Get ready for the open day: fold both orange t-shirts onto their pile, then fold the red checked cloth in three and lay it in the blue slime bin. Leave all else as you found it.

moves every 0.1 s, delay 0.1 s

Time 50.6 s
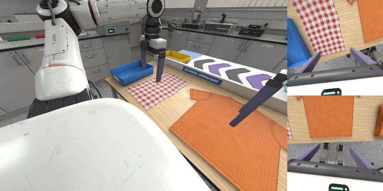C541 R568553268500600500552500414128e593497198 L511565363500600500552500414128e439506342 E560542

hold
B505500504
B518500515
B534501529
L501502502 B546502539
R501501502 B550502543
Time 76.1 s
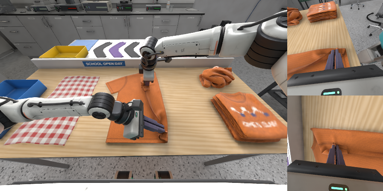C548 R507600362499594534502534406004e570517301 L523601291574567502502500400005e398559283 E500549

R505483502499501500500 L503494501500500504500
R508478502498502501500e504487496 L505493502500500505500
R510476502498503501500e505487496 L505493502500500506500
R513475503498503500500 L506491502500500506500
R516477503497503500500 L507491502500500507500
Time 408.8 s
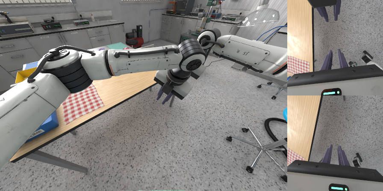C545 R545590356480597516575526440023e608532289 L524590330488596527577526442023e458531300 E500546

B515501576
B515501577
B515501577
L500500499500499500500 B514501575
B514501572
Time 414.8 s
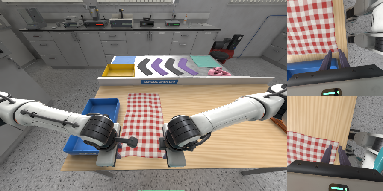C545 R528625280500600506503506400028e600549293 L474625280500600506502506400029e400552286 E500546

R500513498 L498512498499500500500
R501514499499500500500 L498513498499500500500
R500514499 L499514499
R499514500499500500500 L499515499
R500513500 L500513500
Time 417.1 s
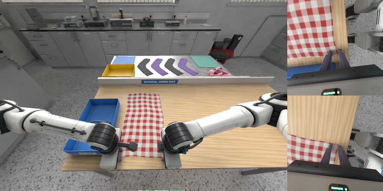C545 R528636280500600503502503400028e600555292 L473636279500600504502504400029e400558284 E500546

R500503500500500500506 L500502500
R500503500500500500506
R500503501500500500506 L500502500499500500496
R500503501501500500506
R500503501501500500506 L500503500499500500496
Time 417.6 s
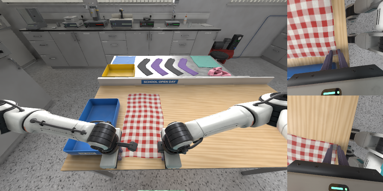C545 R527636280500600503502503400017e600555292 L474636279500600504502504400021e400558284 E500546

R500504501500500500506
R500504501500500500506 L500503500500500500496
R501503501500500500506
L499503500500500500496
R501504501500500500506
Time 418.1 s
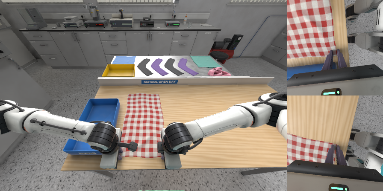C545 R527636279500600503502503400011e600555292 L474636279500600504502504400015e400558284 E500546

L499502500499500500496
R500504501500500500506
L500503501500500500497
R501504502500501500506
L500503501500500500497
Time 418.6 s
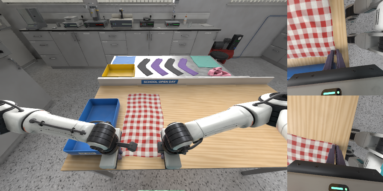C545 R527636279500600503502503400003e600555292 L474636279500600504502504400012e399558284 E500546

R501504501500500500506
hold
R501504501500500500490 L499502501
L499502501500499500497
hold
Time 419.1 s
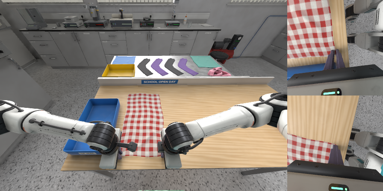C545 R527636280499600503502503400000e601555291 L473636279500600504502504400008e399558284 E500546

R501503501
L500503501
L500503501499500501497
L500503501499500501506
R501504501 L500503501500500500506
hold
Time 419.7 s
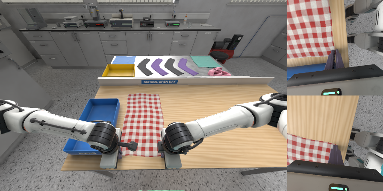C545 R527636280499600503502503400000e601555291 L474636279500600503502503400006e400558284 E500546

hold
hold
L499502501500500500506
hold
hold
L500502500500500501506
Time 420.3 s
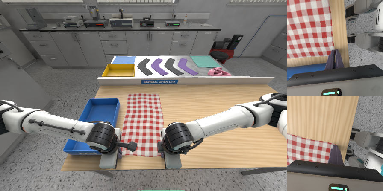C545 R527636280499600503502503400000e601555291 L473636279501600504502504400005e399558284 E500546

hold
hold
R501501501 L500500501499500500500
R501498501 L500497501
R500494501 L500493501500500500506
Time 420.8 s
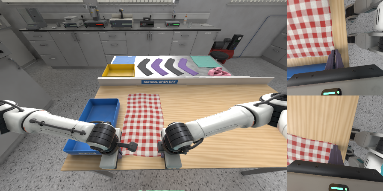C545 R528636280499600503502503400000e601555291 L474636279500600503502503400005e400558284 E500546

R500491501 L500491500500500500506
R500491501 L500492500500500500506
R500493501 L500494500
R500497500 L500497500
hold
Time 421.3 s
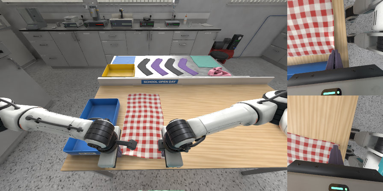C545 R528632280499600503502503400000e601553292 L473632279500600504502504400002e399556284 E500546

R500500500500500500532 L500500500
R500500501
R500501503499500500500
R500502503498500500500
R500503503498500500500
R500504502498500500500
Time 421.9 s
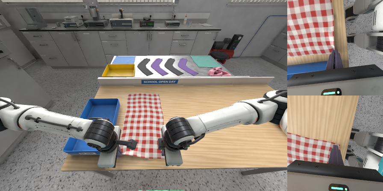C545 R528632281499600502502502400000e601553292 L473632279500600503502503400002e399556284 E500546

R500505501
R500505500
R500505500
R499505500
R499505500
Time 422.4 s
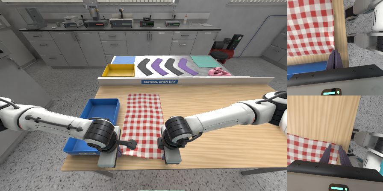C545 R528635281500600500502500400032e601554291 L473632279500600503502503400002e399556284 E500546

R500503500
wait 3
R500502500
R500503500
R501504500
R501505500
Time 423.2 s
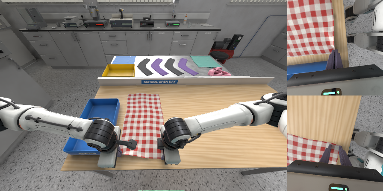C545 R527636282499600500502500400032e601555291 L473632279500600504502504400002e399556284 E500546

hold
R501504500
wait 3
R500504500500500499495
hold
hold
R501503500500500500495
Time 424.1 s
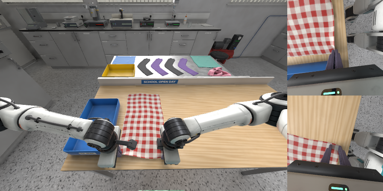C545 R527636281500600500502500400027e600555292 L473632279500600503502503400002e399556284 E500546

hold
R501504500500500500495
hold
R501504500499500500495
R501505500
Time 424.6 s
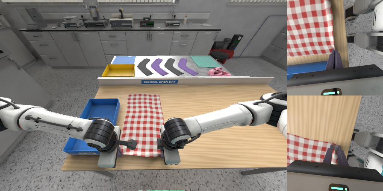C545 R527636282500600500502500400015e601555291 L473632279500600503502503400002e399556284 E500546

R501505500500500500495
hold
R501505499500500500497
R501504499
R501504499499500499497
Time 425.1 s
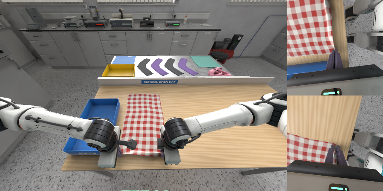C545 R527636282499600501502501400012e601555291 L473632279500600503502503400002e399556284 E500546

R501505500499500499497
R501505500500500500497
hold
R501505499500501500497
hold
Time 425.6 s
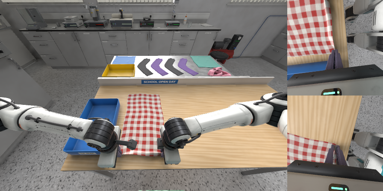C545 R527636282500600501502501400011e601555291 L473632279500600503502503400002e399556284 E500546

hold
R501504500499500500495
hold
hold
R501504500500500499500
R501503499500500499496
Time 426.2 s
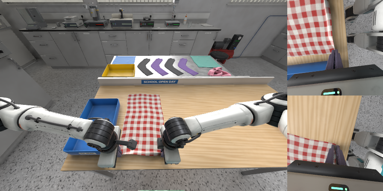C545 R527636282499600500502500400009e601555291 L473632279500600503502503400002e399556284 E500546

hold
hold
R500499500 L500496500
R500494500 L500492500
R500490499 L500490501499500500500
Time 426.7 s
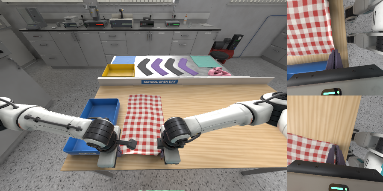C545 R527635281500600500502500400002e601555291 L473630279500600503502503400002e399555284 E500546

R500487499500500500497 L500489501
R500485500 L500488500499500500500
R500484501 L501487500
R500483500 L501486501499500500500
R500482499 L500485500
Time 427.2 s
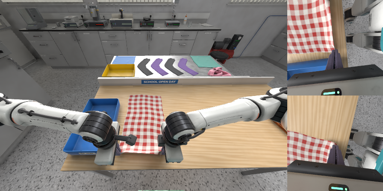C545 R527627281500600500502500400002e601551292 L474624279500600502502502400002e399552285 E500546

R500481500 L500484501499500500500
R500481500 L500483501
R500481500 L501482500499499501500
R500480500 L501481500
R500480500 L500481500
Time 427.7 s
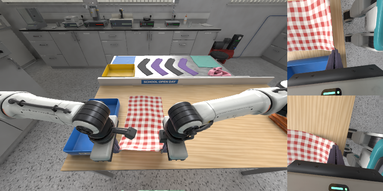C545 R527617281500600500502500400002e601546293 L474614279500600500503500400002e399547286 E500546

R500480500 L500481500
R500481500 L500482501
R500482500 L500483501
R500483500 L500484501
R500485500e500487501 L501485500
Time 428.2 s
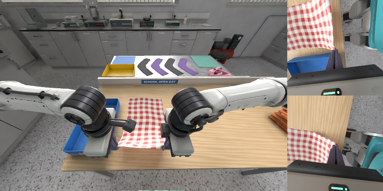C545 R527606281500600500502500400002e601540293 L474604280500600500503500400002e399541287 E500546

R500486500 L501486500
R500488500 L500488500
R500493500 L500493500
hold
hold
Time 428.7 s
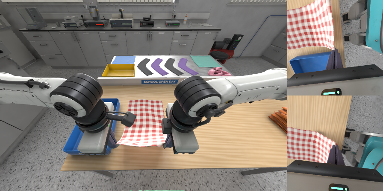C545 R527600281500600500502500400002e601534294 L474597280500600500503500400002e400537288 E500546

hold
R501496500 L500496499
R501492499499500500500 L501492499499501499500e500492500
R502491498 L502489500
R503491499499500500500 L501489500499500500500
R503492500 L502491501499500500500
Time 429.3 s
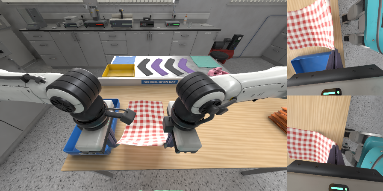C545 R528597281500600499502499400002e602533293 L475594279500600499502499400002e400535288 E500546

R503493502498500500500 L503493503498500500500
R503497505497500500500 L503497506497500500500
R504502507496500500500 L503502508497500500500
R504506509496500500500 L503506510497500500500
R503509511496500500500 L504509512496500500500
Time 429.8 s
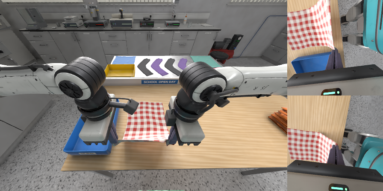C545 R530595283500600494502494400002e605533292 L476593282500600494502494400002e401535289 E500546

R503512512496500500500 L503512514495500500500
R503513513495500500500 L502514514495500500500
R502513513495500500500 L502514513496500500500
R501513512496500500500 L502513513496500500500
R501512511497500500500 L501512512496500500500
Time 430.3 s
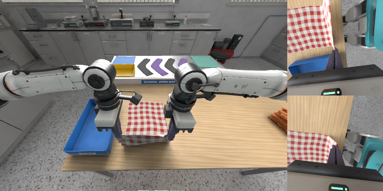C545 R531602290500599484502484401002e606538291 L477600290500599485502485401002e403540290 E500546

R501510510497500500500 L501510510497500500500
R500506505 L501506506
L500502502
hold
hold
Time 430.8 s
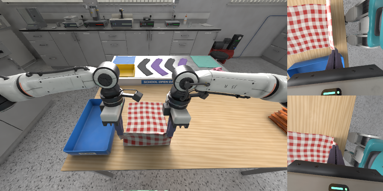C545 R531606293500598481502481402002e605541291 L478603293500598481502481402002e404542290 E500546

hold
hold
hold
R500500500499500500500
hold
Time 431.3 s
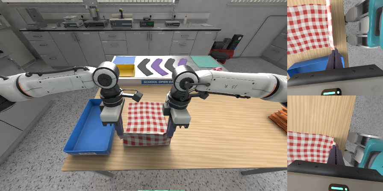C545 R531606293500598481502481402002e605540291 L478603293500598481502481402002e404542290 E500546

hold
hold
hold
R501502505498500500500 L501503505498500500500
R501504511496500500500 L501505511496500500500
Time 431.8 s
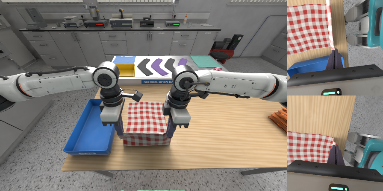C545 R531606294500598480502480402002e605541292 L478603294500598481502481402002e404542290 E500546

R501506514495500500500 L501507514495500500500
R501507514495500500500 L501508515495500500500
R502508515495500500500 L501509515494500500500
R502509517495500500500 L501510516494499500500
R501511518494500500500 L501512518495499500500
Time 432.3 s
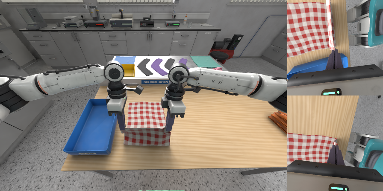C545 R532609302500595470502470405002e602543293 L478608301501595470502470405002e408545292 E500546

R501513518494500500500 L501514519495500500500
R501515518494500500500 L501516519494500500500
R501517519495500500500 L501518518495500500500
R501518517495500500500 L501520517495500500500
R500518516495500500500 L501520516495500500500
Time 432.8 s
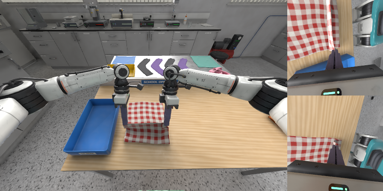C545 R532618312500591459502459409002e594548296 L479616312501591459502459409002e416550295 E500546

R500518514496500500500 L500519514496500500500
R501517512497500500500 L500518512498500500500
R501515510498500500500 L501516511498500500500
R500514509 L501515509
R500513508499500499500 L500514507499500500500
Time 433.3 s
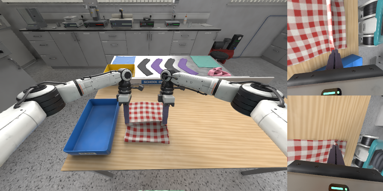C545 R533627319500588452502452412002e585553298 L479626319501588452502452412002e426555297 E500546

R500511506498500499500 L500512506499500500500
R500510505 L500511506499500500500
R500509505499500500500 L501509505499500500500
R500505503 L500505502
hold
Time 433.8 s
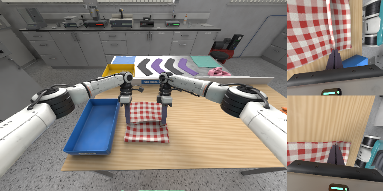C545 R532632322501586449502449414002e578556299 L479632322501586450502450414002e433558297 E500546

hold
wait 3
R500500500500500500517 L500500500500500500517
hold
hold
hold
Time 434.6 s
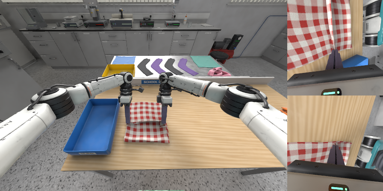C545 R533632322501586450502450414007e578556299 L479632322501587450502450413002e433558297 E500546

hold
hold
hold
hold
R500500502 L500500502
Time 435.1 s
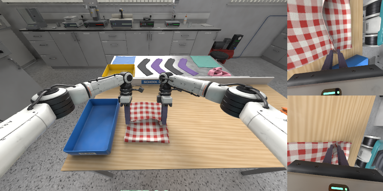C545 R533632322501586450502450414019e578556299 L479632322501587450502450413019e433558297 E500546

R500500506 L500500506
R500500509501500500500 L500500509
R500500509 L500501509501500500500
R500500509502500500500 L501500509502500500500
R500499510503500500500 L500499510502500500500
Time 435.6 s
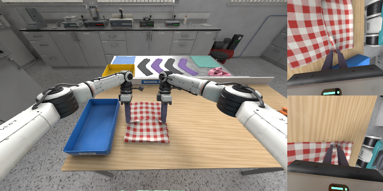C545 R533632325501587450502450413019e575556300 L479633325501587451502451413019e436558298 E500546

R500499511503500500500 L500499511502500500500
R500499512503500500500 L500499511503501500500
R500498513503500500500 L500498513504500500500
R500496514504500500500 L500497514504500500500
R500495516506500500500 L500495515506500500500
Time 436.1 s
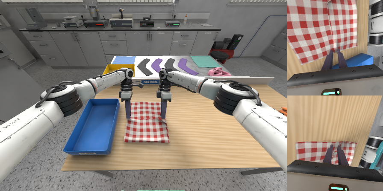C545 R532632332501590456502456410019e572554301 L479632332501590455502455411019e440556299 E500546

R500494518508500500500 L500494517508500500500e494489503
R500493519508500500500 L499493518509500500500
R500492520508500500500 L500492519508500500500
R499493516507500500500 L500494515506500500500
R500497507 L500497507
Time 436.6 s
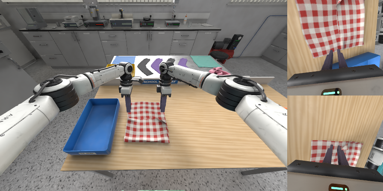C545 R532627342500595469502469405019e572550301 L479627341501595468502468405019e439551300 E500546

R500500501501500500500 L500499501501500500500
L500500500
R500500500
R499500496500500500492
R497499488499500500500
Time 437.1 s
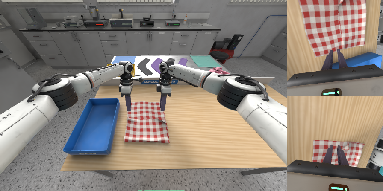C545 R532627343501596471502471404019e573549301 L479627342501595470502470405019e438550300 E500546

R496498482498500500500
R495497479497500500500
R495498477497500500496
R494499475497500500500
R493501473
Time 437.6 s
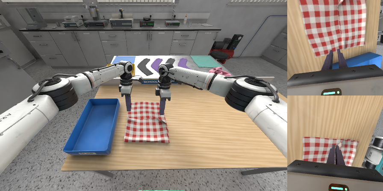C545 R530626332501595467502467405004e579550300 L479627342501595470502470405019e438550300 E500546

R492503471
R493505471
R495508474
R496510480
R498511487
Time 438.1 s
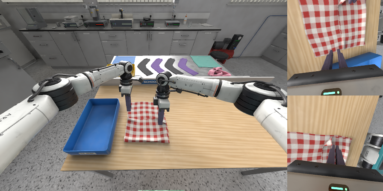C545 R526629317501594467502467406004e586552298 L479627342501595470502470405019e438550300 E500546

R501511495
R503510502
R505507507
R506504511
R508502515
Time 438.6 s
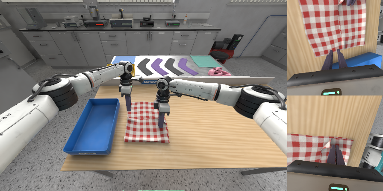C545 R528634317501594466502466406004e587555297 L479627342501595470502470405019e438550300 E500546

R509500516
R510500517
R510500518
R509500517
R508501516
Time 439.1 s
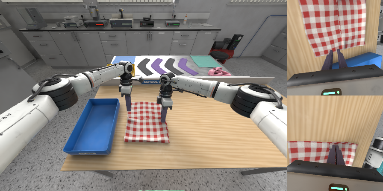C545 R533634326501594466502466406004e585554298 L479627342501595470502470405019e438550300 E500546

R506500516
R504499515
R503498514
R501497513
R500496513501500500500
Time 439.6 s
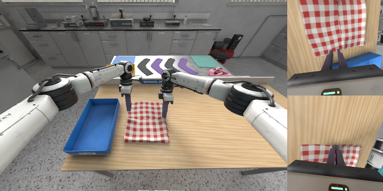C545 R535634335501594466502466406004e580554299 L479627342501595470502470405019e438550300 E500546

R499495512502500500500
R498494511504500500500
R498494510505500500500
R498494509504500500500
R498494509504500500500
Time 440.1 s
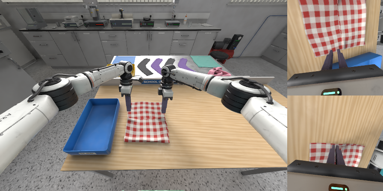C545 R534631341500596471502471404004e577552300 L479627342501595470502470405019e438550300 E500546

R498496507503500500500
R499498503
hold
R500500500
hold
R500500504502500500528 L500500504502500500513
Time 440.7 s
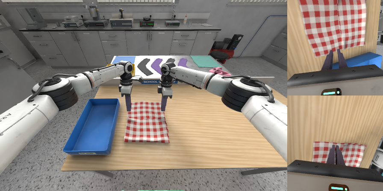C545 R534629343500597474502474403004e577550301 L479627342501595470502470405019e438550300 E500546

R499500511505500500500 L500501511506500500500
R499500517507500500500 L499501516508500500500
R498500520509500500500 L499502519510500500500
R499501521510500500500 L500503520511500500500
R499502520509500500500 L500504519510500500500
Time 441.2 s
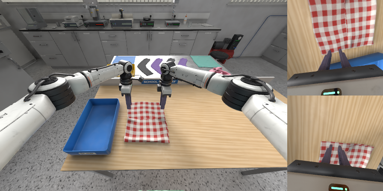C545 R533629351500599486502486401032e577549301 L478628350500599483502483401032e436550300 E500546

R499504519508500500500 L499506518509500500500
R499505517507500500500 L499509516508500500500
R499507512505500500500 L500509512506500500500
R500508508504500500500 L500509508505500500500
R500508505 L500509505
